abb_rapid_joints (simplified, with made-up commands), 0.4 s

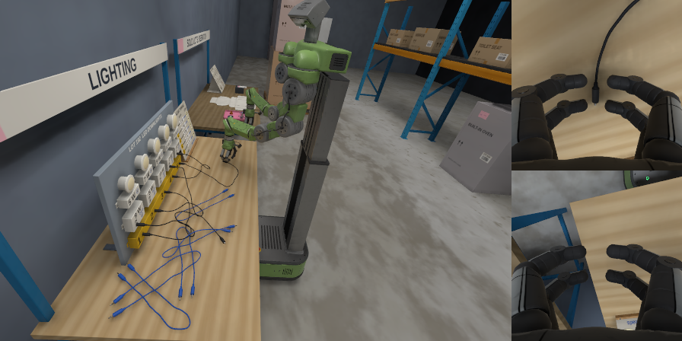R joints 57 -33 71 66 133 130 -3, 271 -485 919, 0 0 -100, 18 98 0, 22, tips 18 -19 131, 18 19 131, -18 19 131, -18 -20 131. L joints -47 6 39 40 33 -104 -38, 395 -144 816, -1 0 -100, 46 89 0, 22, tips 18 19 130, 18 -19 130, -18 -19 131, -18 19 130. Torso joints 801. Base. Camera 312 1257 1636, -7 -84 -54, -99 1 10
T_ROB_R: MoveAbsJ [56.6,-33.3,70.6,66.2,133.2,130.0,-3.2], v10, fine, tool0;
T_ROB_R: g_MoveTo 22.4;
T_ROB_R: Set_thumb [18.4,-19.2,130.8];
T_ROB_R: Set_index [18.4,19.2,130.7];
T_ROB_R: Set_middle [-18.4,18.9,130.9];
T_ROB_R: Set_ring [-18.4,-19.6,130.7];
T_ROB_L: MoveAbsJ [-47.2,6.4,39.2,39.8,32.6,-103.5,-37.8], v10, fine, tool0;
T_ROB_L: g_MoveTo 22.0;
T_ROB_L: Set_thumb [18.1,19.0,130.3];
T_ROB_L: Set_index [18.4,-19.0,130.3];
T_ROB_L: Set_middle [-18.4,-19.4,130.7];
T_ROB_L: Set_ring [-18.4,18.9,130.4];
Set_torso [801.4];
Set_base [0.0,0.0,0.0];

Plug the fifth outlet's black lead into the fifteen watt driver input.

T_ROB_R: MoveAbsJ [56.6,-33.2,70.5,66.1,133.2,130.0,-3.3], v10, fine, tool0;
T_ROB_R: g_MoveTo 22.3;
T_ROB_R: Set_thumb [18.4,-19.5,130.6];
T_ROB_R: Set_index [18.4,19.4,130.7];
T_ROB_R: Set_middle [-18.4,19.5,130.8];
T_ROB_R: Set_ring [-18.4,-19.5,130.9];
T_ROB_L: MoveAbsJ [-47.3,6.9,37.8,39.5,31.8,-101.7,-38.5], v20, fine, tool0;
T_ROB_L: g_MoveTo 21.9;
T_ROB_L: Set_thumb [18.1,19.0,130.4];
T_ROB_L: Set_index [18.4,-19.3,130.3];
T_ROB_L: Set_middle [-18.4,-19.3,130.8];
T_ROB_L: Set_ring [-18.4,19.3,130.5];
Set_base [0.1,0.0,0.0];
